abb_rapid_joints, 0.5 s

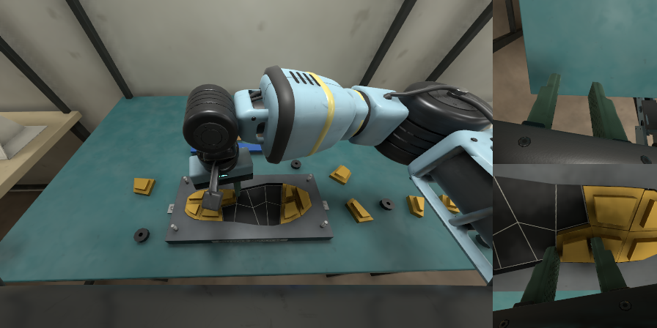R joints 122 7 -87 104 92 -94 -95, 398 45 42, 0 -1 -100, -22 98 -1, 35. L joints 121 98 -68 128 104 -108 22, 317 456 126, -1 0 -100, -17 -99 0, 32. Torso joints 345. Base. Head 0 52. Camera 210 0 389, 62 0 -78, 0 -100 0
T_ROB_R: MoveAbsJ [122.1,6.5,-86.6,104.1,91.5,-94.0,-94.9], vmax, fine, tool0;
T_ROB_R: g_MoveTo 34.9;
T_ROB_L: MoveAbsJ [120.8,97.8,-67.7,127.9,104.0,-107.7,22.4], vmax, fine, tool0;
T_ROB_L: g_MoveTo 31.6;
Set_torso [344.9];
Set_base [0.0,0.0,0.0];
Set_head [0.0,51.6];

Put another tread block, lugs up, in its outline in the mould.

T_ROB_R: MoveAbsJ [123.2,10.8,-84.6,107.9,93.5,-95.7,-93.6], vmax, fine, tool0;
T_ROB_R: g_MoveTo 29.9;
T_ROB_L: MoveAbsJ [120.8,97.7,-67.6,127.9,104.0,-107.7,22.5], vmax, fine, tool0;
Set_base [0.1,-0.2,0.0];
